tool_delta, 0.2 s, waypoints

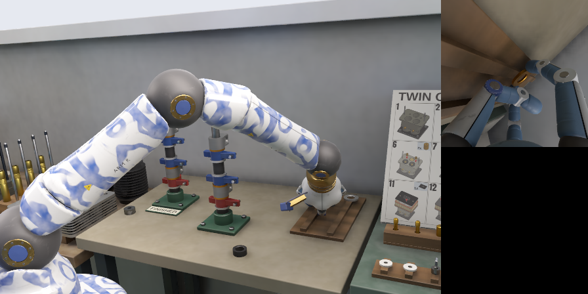R 205 473 1017, 12 73 68, 13 -69 71, 40, tips 0 28 102, 24 13 147, -25 14 147. Base. Camera 1268, -2 28 96, 100 9 0

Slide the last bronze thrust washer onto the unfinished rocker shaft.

R500500500500500500484t500501501i494497499m505498500 B500500500
